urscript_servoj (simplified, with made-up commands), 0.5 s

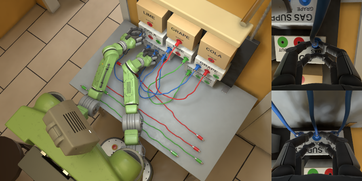R joints -39 24 40 32 -20 -66 -23, 704 147 86, 81 0 -59, 0 100 0, 15, tips 18 -16 146, 18 15 145, -18 13 145, -18 -13 145. L joints 9 -5 52 74 32 -60 -89, 725 246 211, 94 -7 -32, 8 100 0, 10, tips 19 9 143, 18 -17 146, -18 -4 141, -18 4 141. Torso joints 619. Base. Camera 75 -365 1571, 24 28 -93, 60 -79 -9
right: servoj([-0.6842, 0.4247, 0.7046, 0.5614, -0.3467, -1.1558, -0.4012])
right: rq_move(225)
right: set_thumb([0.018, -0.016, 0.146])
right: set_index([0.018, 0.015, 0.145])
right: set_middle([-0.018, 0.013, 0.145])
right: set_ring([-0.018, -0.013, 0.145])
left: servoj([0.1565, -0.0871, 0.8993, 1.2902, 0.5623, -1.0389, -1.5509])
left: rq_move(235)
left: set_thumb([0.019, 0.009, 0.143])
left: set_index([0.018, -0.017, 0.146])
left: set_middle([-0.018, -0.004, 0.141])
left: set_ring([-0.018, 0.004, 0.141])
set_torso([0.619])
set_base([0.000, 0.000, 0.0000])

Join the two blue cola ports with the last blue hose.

right: servoj([-0.6845, 0.4406, 0.6937, 0.5518, -0.3527, -1.1592, -0.3895])
right: rq_move(235)
right: set_thumb([0.018, -0.008, 0.146])
right: set_index([0.018, 0.017, 0.147])
right: set_middle([-0.018, 0.008, 0.147])
right: set_ring([-0.018, -0.008, 0.147])
left: servoj([0.1515, -0.0599, 0.8970, 1.2638, 0.5562, -1.0474, -1.5402])
left: rq_move(254)
left: set_thumb([0.019, -0.028, 0.114])
left: set_index([0.018, 0.039, 0.095])
left: set_middle([-0.018, 0.040, 0.100])
left: set_ring([-0.018, -0.040, 0.099])
